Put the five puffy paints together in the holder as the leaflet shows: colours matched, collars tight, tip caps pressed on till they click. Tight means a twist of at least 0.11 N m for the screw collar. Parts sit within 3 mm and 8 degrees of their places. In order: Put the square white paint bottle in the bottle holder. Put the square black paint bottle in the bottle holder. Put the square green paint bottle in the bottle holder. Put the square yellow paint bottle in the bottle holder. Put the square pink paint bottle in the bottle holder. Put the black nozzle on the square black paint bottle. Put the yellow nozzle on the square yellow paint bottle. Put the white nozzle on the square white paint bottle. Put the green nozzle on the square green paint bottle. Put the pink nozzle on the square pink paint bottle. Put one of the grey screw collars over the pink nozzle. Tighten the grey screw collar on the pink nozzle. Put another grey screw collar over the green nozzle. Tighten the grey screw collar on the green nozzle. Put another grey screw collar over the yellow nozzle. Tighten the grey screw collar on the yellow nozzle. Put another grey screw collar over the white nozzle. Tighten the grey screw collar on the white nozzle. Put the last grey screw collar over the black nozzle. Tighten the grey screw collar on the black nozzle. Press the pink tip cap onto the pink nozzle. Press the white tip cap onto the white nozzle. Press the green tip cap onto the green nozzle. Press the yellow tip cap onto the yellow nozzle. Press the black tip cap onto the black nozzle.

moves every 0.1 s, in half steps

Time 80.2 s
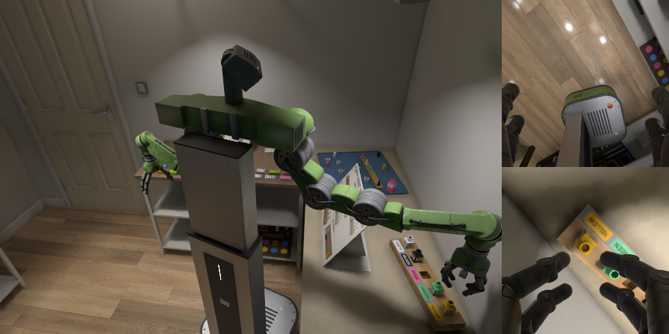C532 R650714408501600500428501570030t519477647i518523646m482523647r482477647e585665447 L364722574500600501573500569126t518574647i518426647m482426647r482574647e428684538

R506414576500496502500i500503500r500497500
R508442608500490502500
R509468630502484502500
R511486638502480502500e490492568 Le500502500
R511498640502476502500
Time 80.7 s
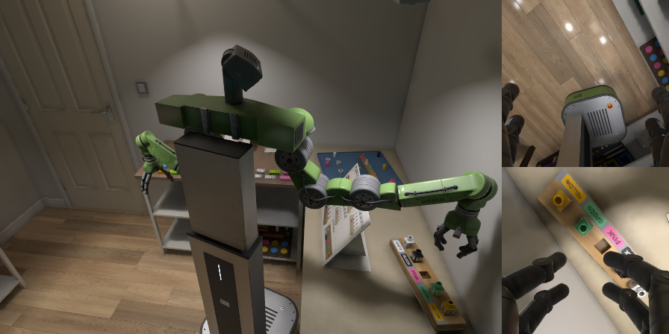C532 R653701434501600500422501562036t519474647i518526646m482526647r482474647e584661461 L364722574500600501573500569126t518574647i518426647m482426647r482574647e428684538

R511500640500472500500
R511500640502472500500
R511498638502474500500
R511498638502474502500
R509500638500472502500
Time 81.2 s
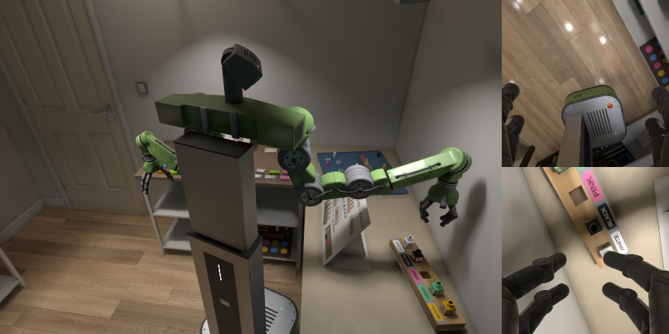C532 R656701470501600500409501542036t519474647i518526646m482526647r482474647e583662478 L364722574500600500573500569126t518574647i518426647m482426647r482574647e428684538

R511498636500472500500
R511500636502474500500
R511498636502474498500
R509498636502474498500
R509498636502474500500
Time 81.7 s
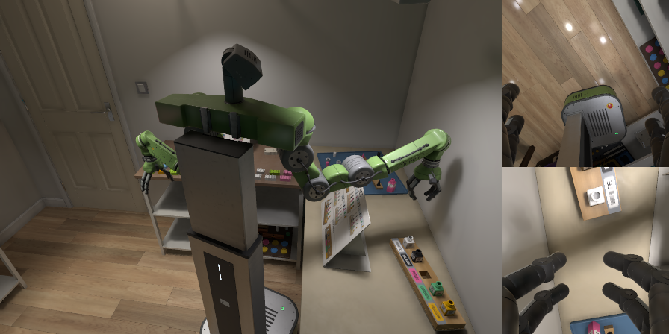C532 R660701505501600500402501519036t519474647i518526646m482526647r482474647e587661493 L364722574500600500573500569126t518574647i518426647m482426647r482574647e428684538

R509500634502476500500
R509514630502480498500
R509536620502486498500
R508566600502492498500e511508550 Le500502500
R506598572502496498500e503528536
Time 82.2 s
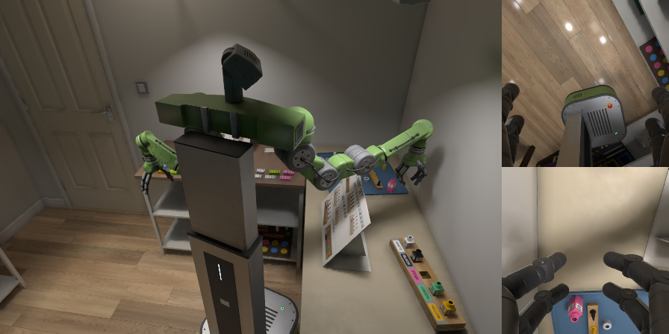C532 R663709537499600500400499504036t519474647i518526646m482526647r482474647e593659510 L364722574500600500573500569126t518574647i518426647m482426647r482574647e428684538

R503614540
R502614516
R502592502
R498568496
R498538494
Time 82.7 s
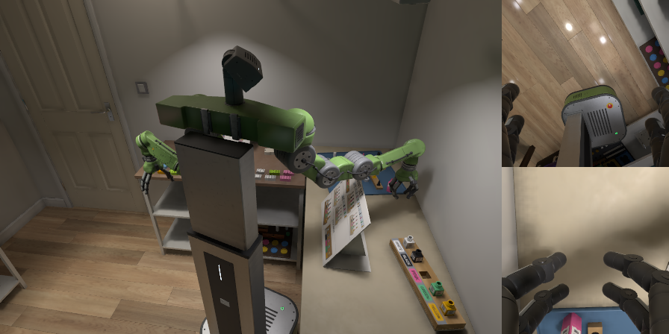C532 R664734543500600500400500503036t519474647i518526646m482526647r482474647e593669512 L365722574500600500573500569126t518574647i518426647m482426647r482574647e428685538

R498516496
hold
hold
hold
hold
R500498496
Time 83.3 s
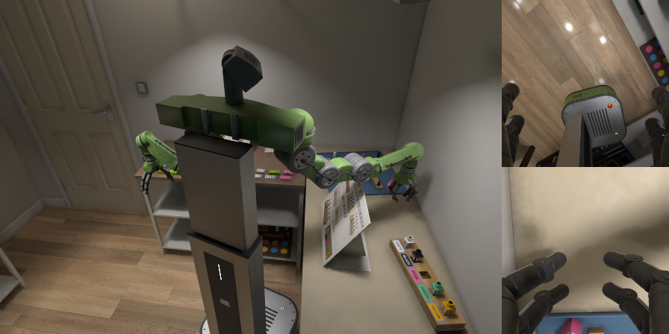C532 R664736543500600501400500503036t519474647i518526646m482526647r482474647e593670512 L364722574500600500573500569126t518574647i518426647m482426647r482574647e428685538

R498498494
R498498496
hold
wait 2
B503501500
B511504499
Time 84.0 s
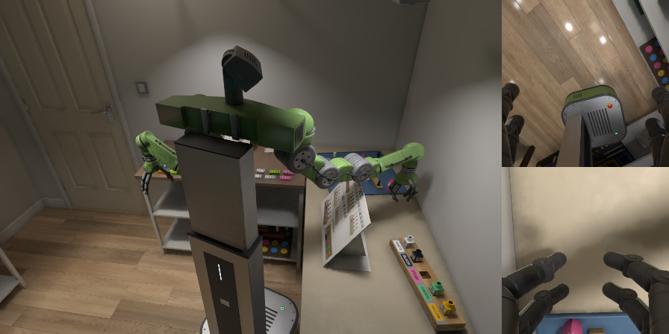C532 R664736543500600501400500503036t519474647i518526646m482526647r482474647e593670512 L364722574500600501573500569126t518574647i518426647m482426647r482574647e428685539

B522508498
B533512497
B543516497
B551519496
B555520496
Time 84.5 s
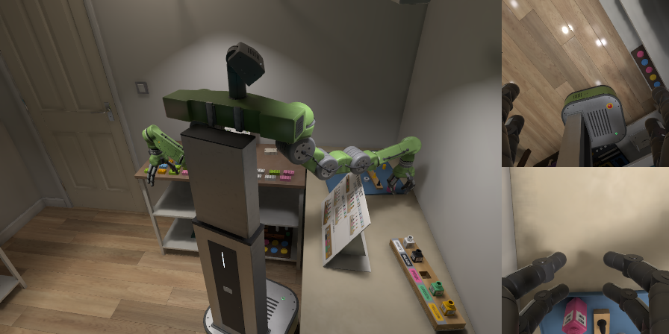C532 R667736559500600501400500504036t519474647i518526646m482526647r482474647e596670530 L368722593500600501573500568126t518574647i518426647m482426647r482574647e431685558

B555520496
B552519496
B547517496
B539514496
B529511498
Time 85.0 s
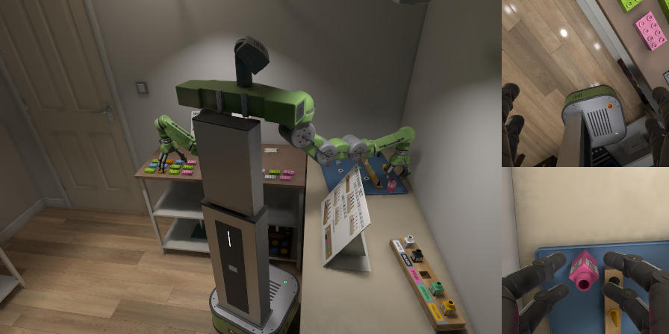C532 R673736582500600500400500506036t519474647i518526646m482526647r482474647e601671554 L374722620500600500574500567126t518574647i518426647m482426647r482574647e437685585

B517506499
hold
hold
hold
hold
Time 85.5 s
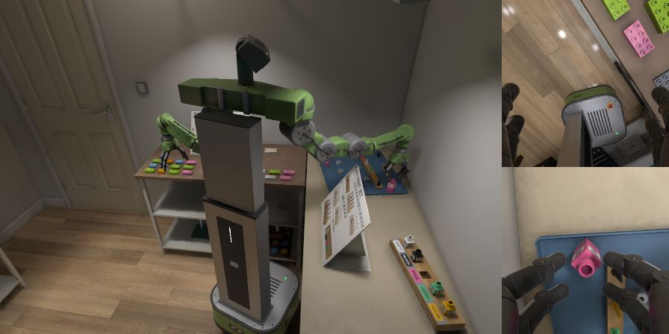C532 R674736587501600501400501506036t519474647i518526646m482526647r482474647e602671558 L375722626500600501574500567126t518574647i518426647m482426647r482574647e438685590

hold
hold
hold
hold
hold
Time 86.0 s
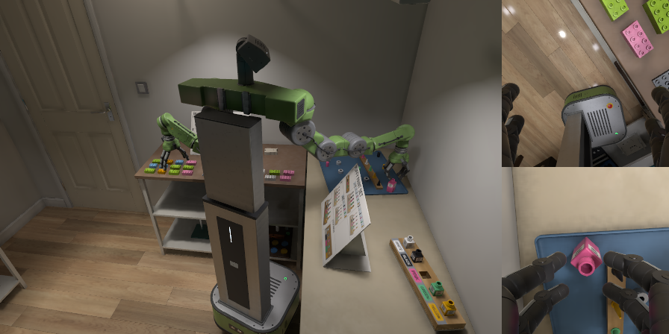C532 R674736588500600500400500506036t519474647i518526646m482526647r482474647e602670559 L375722627500600500575500567126t518574647i518426647m482426647r482574647e438685590

hold
R498496500500538498500
R498494502500578498500
R496494502502606498500
R496494502502614498500
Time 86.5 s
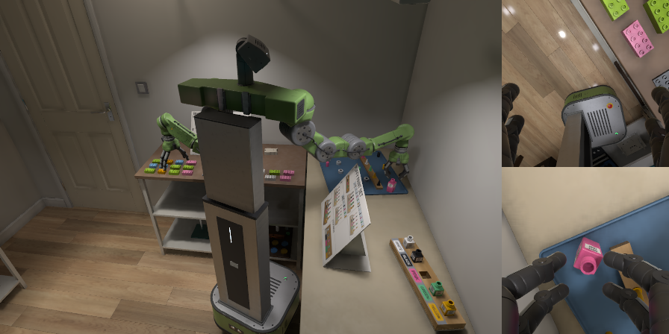C532 R674735588502600500413501549036t519474647i518526646m482526647r482474647e601673559 L375722627500600500575500567126t518574647i518426647m482426647r482574647e438685590

R496494500504618498500
R496492500504618496500
R498494500504612496500
R498496502504600498500
R498506500502564500500
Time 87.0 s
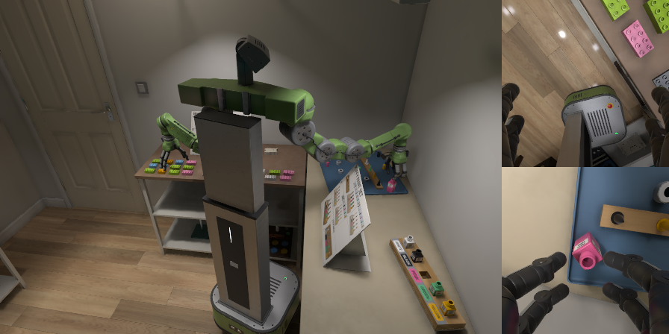C532 R674734588505600500494500600036t519474647i518526646m482526647r482474647e599677559 L375722626500600500575500567126t518574647i518426647m482426647r482574647e438685590

R498514500502528500500
R498514500
hold
hold
hold
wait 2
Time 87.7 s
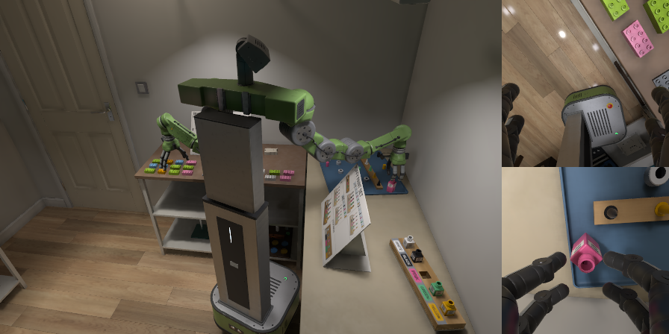C532 R674737588505600500506499600036t519474647i518526646m482526647r482474647e599677559 L375722627500600500575500567126t518574647i518426647m482426647r482574647e438685590

R496498500
hold
hold
hold
R500512500t500501500m500498500r500501500
R500528500t500505499i500493499m500492498r500508499
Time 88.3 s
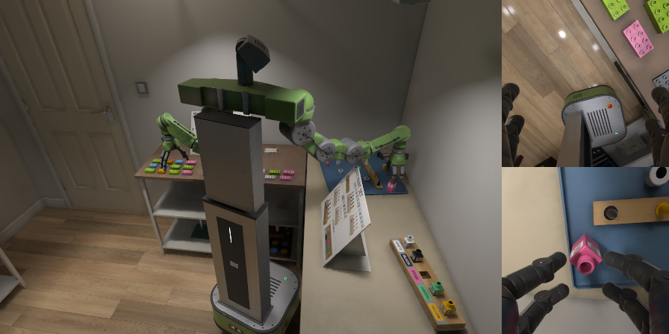C532 R674739589505600500506500600036t519474647i518526646m482525647r482475647e599677559 L375722627500600500575500567126t518574647i518426647m482426647r482574647e438685590

R498544500t500502500i500498500m500497500r500502500
R500548500500502498500t500503499i500496499m500496499r500504499
R500542500t500508498i500490497m500489497r500510497
R498530500t500504500i500496500m500496500r500504500
R498512500i500498501m500497501r500503501
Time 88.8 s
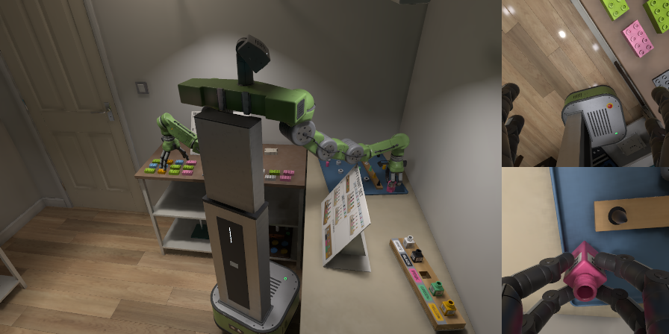C532 R674749589505600500507500600019t519482645i518517645m482515645r482484645e600679559 L375722627500600500575500567126t518574647i518426647m482426647r482574647e438685590

Rt500501502i500500502m500499502r500501502
R498498498t500503501i500498501m500497501r500503501
Rt500504500i500496500m500495500r500504500
Rt500505500i500496500m500495500r500505500
Rt500505500i500496500r500505500
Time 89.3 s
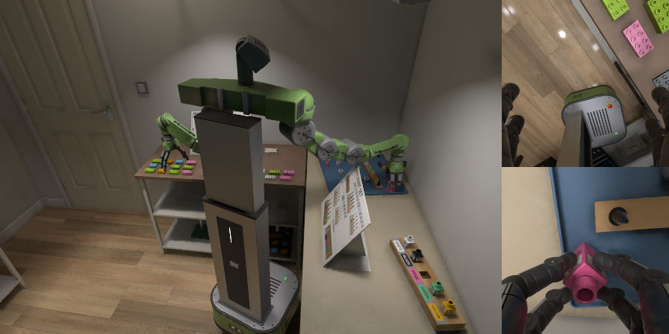C532 R674749589505600500507500600014t519486647i518515646m482513647r482486647e599679559 L375722627500600500575500567126t518574647i518426647m482426647r482574647e438685590

Rt499500500i500496500m500500499r500500499
Rt499504498i500495498m500493497r500506497
R498496500t500510495i500486494m500483493r500515493
R498480500t500517492i500478489m500476488r500524489
R498460498t500517492i500478489m500476488r500524488
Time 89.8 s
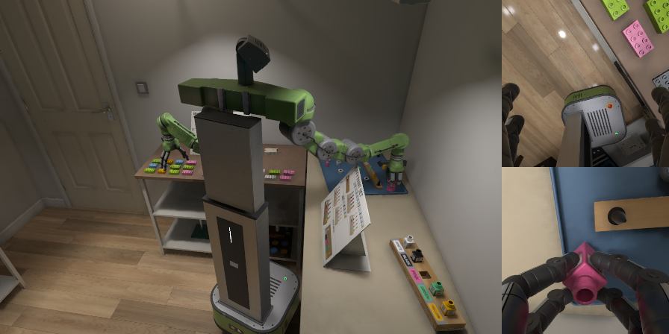C532 R674747589506600500507500600009t519488646i518512646m482510646r482489646e599679559 L375722627500600500575500567126t518574647i518426647m482426647r482574647e438685590

R498442498
R498436498
R498444500
R498464500
R498482500
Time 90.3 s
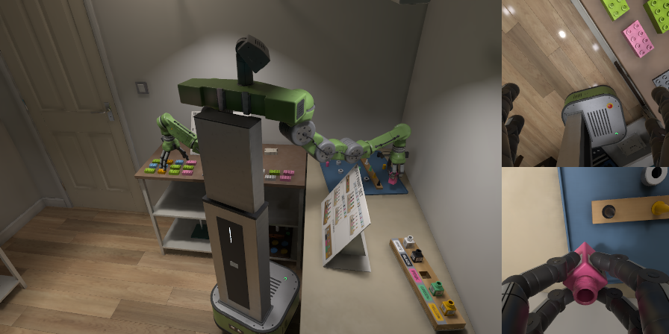C532 R674735589506600500507499600008t519488646i518512646m482510646r482489646e599677559 L375722627500600500574500567126t518574647i518426647m482426647r482574647e438685590

hold
R498498498
hold
R498496498
R498486498e502484502 L498490498e500490500
R498470498e502468502 L498474498e500472500
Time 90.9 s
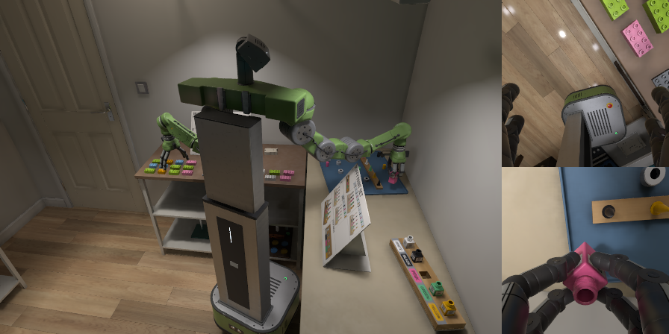C532 R674733589505600500507500600008t519488646i518512646m482510646r482489646e599676559 L375721627500600500575500567126t518574647i518426647m482426647r482574647e438684590

R498454500e502454502 L498456500e500456500
R498450498e502450502 L498452498e500452500
R498450498e502450502 L498452498e500452500
R498462498e502462502 L498464498e500464500
R496480500e500480502 Le500484500
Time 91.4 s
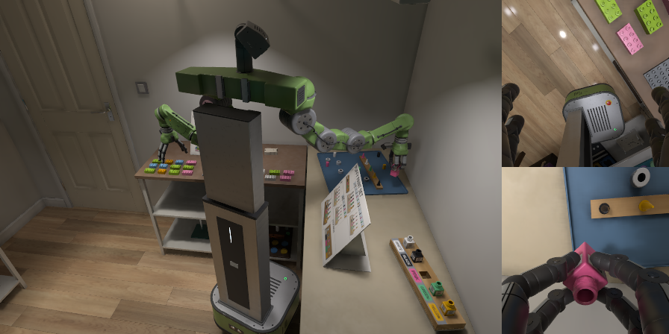C532 R674723589506600500507500600008t519488646i518512646m482510646r482489646e599665559 L375710626500600501574500567126t518574647i518426647m482426647r482574647e438673589

hold
L498500500
hold
hold
R496496476
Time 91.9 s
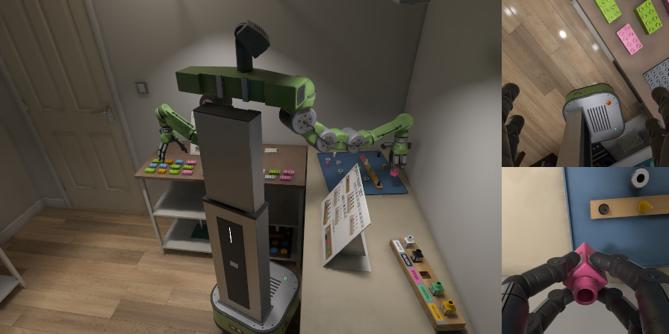C532 R674722589505600500507500600008t519488646i518512646m482510646r482489646e599664559 L375710627500600500575500567126t518574647i518426647m482426647r482574647e438672590

R492496450
R486498414500504500500
R482498388500508500500
R478498372500512502500
R477496366500516502500
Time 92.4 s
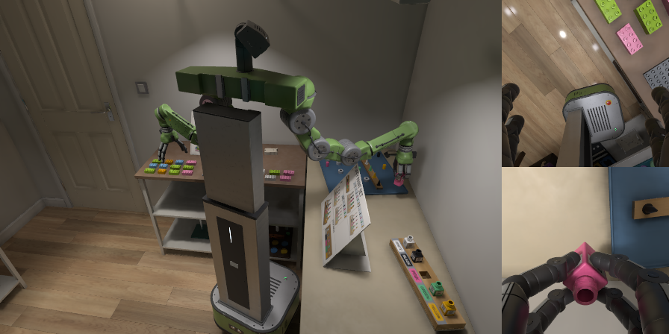C532 R670722567506600500511499599008t519488646i518512646m482510646r482489646e593673547 L375710626500600500575500567126t518574647i518426647m482426647r482574647e438672590

R478498364498520502500i500478489r500522489
R478498364498522502500
R480498364498524502500
R480496364500524500500
R478498364500524500500
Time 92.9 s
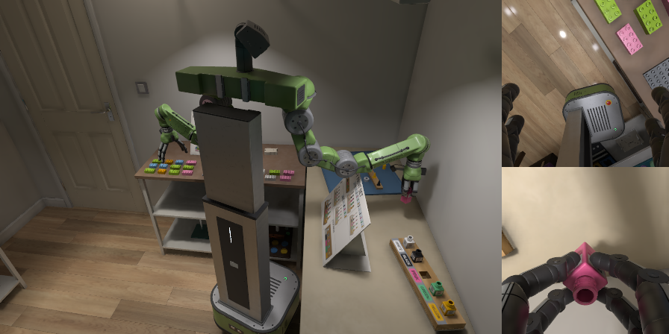C532 R665722533505600499530499595008t519488646i518512645m482510646r482489646e587678532 L375710627500600500574500567126t518574647i518426647m482426647r482574647e438672590

R478496364498522500500
R478498364498522502500
R478496364498522502500
R478498366500524500500
R478498366500524500500
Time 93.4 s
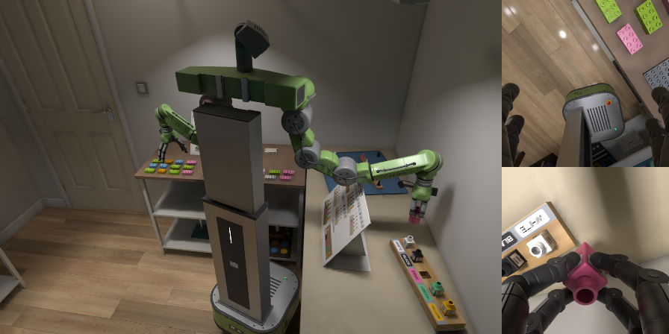C532 R658722495505600499551499586008t519488646i518512645m482510646r482489646e584679519 L375710626500600501575500567126t518574647i518426647m482426647r482574647e438672590

R478496366498524500500
R480494366498522500500
R480496366498520500500
R478498368498518500500
R478500374498514500500
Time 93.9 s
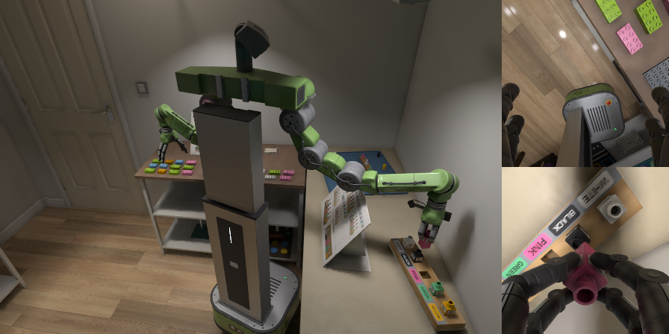C532 R653721460504600498565499576008t519488646i518512645m482510646r482489646e585674503 L375710626500600501575500567126t518574647i518426647m482426647r482574647e438672590

R480504386498510498500
R486514414
R490528444
R496552474498500500500
R498570494
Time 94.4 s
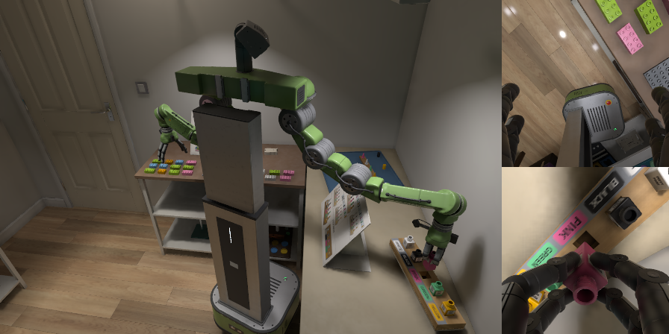C532 R650730443503600498568499573008t519488646i518512645m482510646r482489646e586670492 L375710626500600501574500567126t518574647i518426647m482426647r482574647e438672590

R500564504
R500546504
R502522502
hold
hold
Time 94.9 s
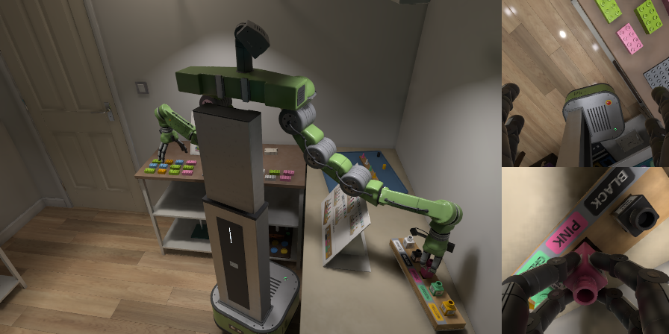C532 R650738443504600497568500573008t519488646i518512645m482510646r482489646e586672492 L375710626500600501575500567126t518574647i518426647m482426647r482574647e438672590

R498498504
hold
R498500506
R496502506
R496506506
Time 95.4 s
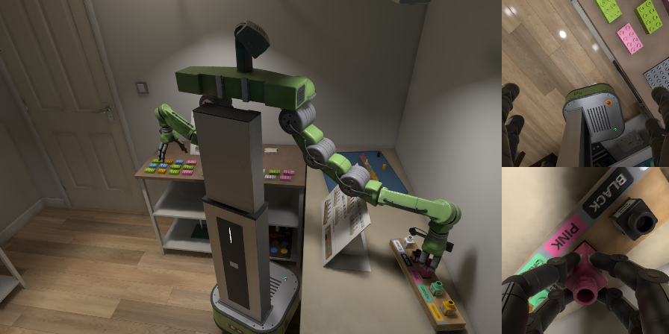C532 R650739444504600497568500573008t519488646i518512645m482510646r482489646e586673493 L375710626500600501575500567126t518574647i518426647m482426647r482574647e438672590

R498506502
R498510502
R498510502
R498510502
R500510502
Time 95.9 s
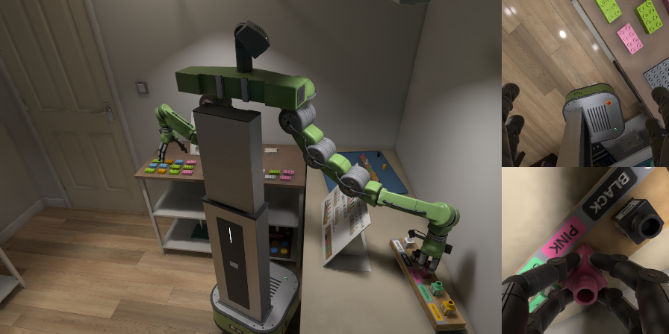C532 R650742444504600497568500574008t519488646i518512645m482510646r482489646e586674493 L375710626500600501575500567126t518574647i518426647m482426647r482574647e438672590

R498510502
R498510502
R498510502
R498510502
R498510502
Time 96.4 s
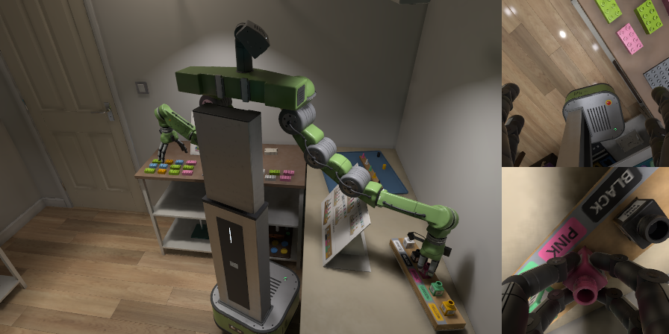C532 R650745444504600497568500574008t519488646i518512645m482510646r482489646e586674493 L375710626500600501575500567126t518574647i518426647m482426647r482574647e438672590

R498510502
R498510502i500477488r500522490
R498508502
hold
hold
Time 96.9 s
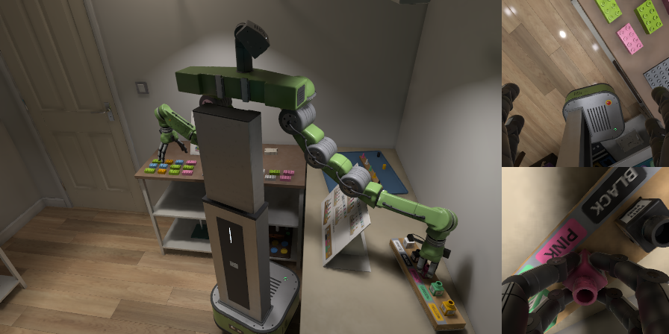C532 R650747444504600497568500573008t519488646i518512645m482510646r482489646e586674493 L375710626500600501575500567126t518574647i518426647m482426647r482574647e438672590

Rt499512495i500483492m500483492r500517493
R498498502t500504499i500494498m500494498r500506498
R498496502t500499500i500501500m500501500r500499500
Rt500499500i500501500m500501500r500499500
Rt500498500i500501500m500501500r500499500
Ri500502500m500502500r500498500
Rt500494500i500506500m500507500r500494500
Rt499491500i500510500m500511500r500490500
Rt499493500i500507501m500511500r500491500
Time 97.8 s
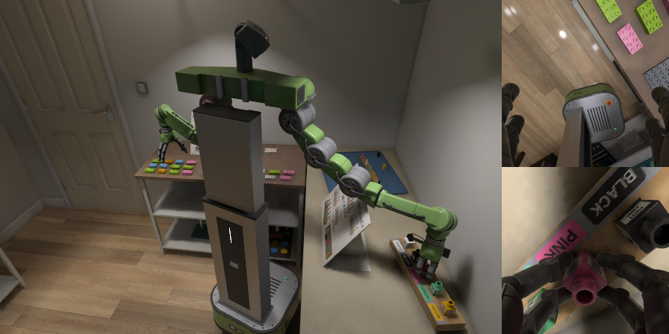C532 R649747445504600497568500574026t519479646i518521646m482519646r482480646e586674493 L375710626500600501574500567126t518574647i518426647m482426647r482574647e438672590

Rm500506500r500495500
R500496502m500501500r500499500
R500496502
Rr500501500
hold
hold
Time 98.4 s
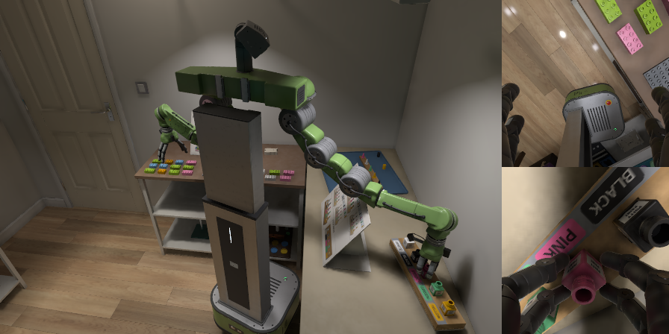C532 R650746445504600497568500574030t518477646i518523647m482522646r482477646e586674493 L375710626500600501575500567126t518574647i518426647m482426647r482574647e438672590

R498476502
R498450502
R500418500
R498402506t500502500i500498500m500499500r500502500
R500406530t500504499i500493498m500494498r500506498
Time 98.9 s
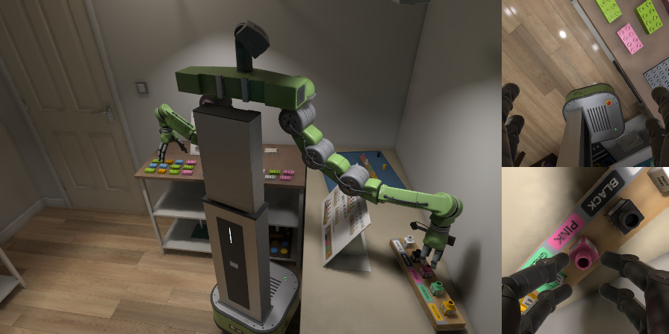C532 R650730445505600496568500573028t518478646i518522647m482522646r482478646e585673494 L375710626500600501575500567126t518574647i518426647m482426647r482574647e438672590

R504424562500498500500t500501500i500498500m500499500r500501500
R508450598500494502500t500504499i500493498m500494498r500506498
R510470624502490502500t500499501i500502501m500502501r500498501
R510488638502482502500
R510496640502476502500
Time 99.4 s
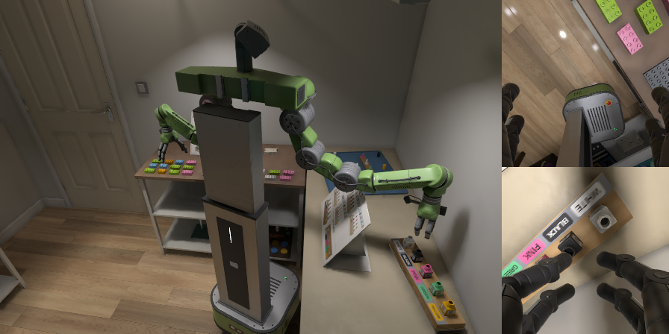C532 R653720473505600497561500580024t518479647i518520647m482520646r482480646e583677506 L375710626500600501575500567126t518574647i518426647m482426647r482574647e438672590

R510500640502474502500
R510500640502472500500
R510500640502472500500
R511500638500472500500
R511500640502472500500
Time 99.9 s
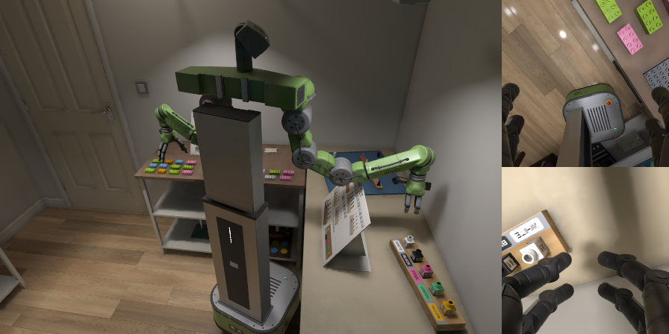C532 R656720508506600497540500592026t518479647i518520647m482521646r482479646e581681522 L375710626500600500575500567126t518574647i518426647m482426647r482574647e438672590

R510500638502472500500e498496552 Le500502500
R510498638502472500500
R510498636500470500500
R510500636500470500500
R510498636502472498500
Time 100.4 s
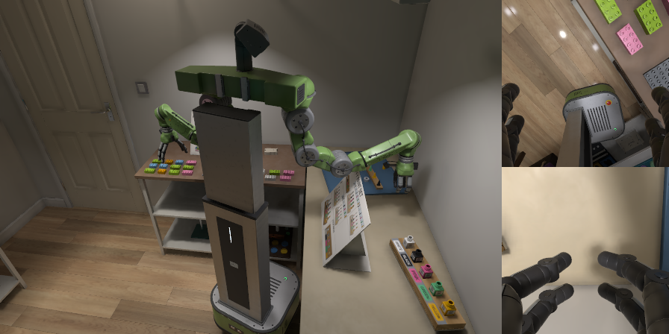C532 R660720544506600498515501599026t518479647i518520647m482521646r482479646e582680536 L375710627500600500575500567126t518574647i518426647m482426647r482574647e438673590

R508498636502472498500
R510498636502472498500
R510498636502474498500
R510498636502476498500
R510504634502480498500
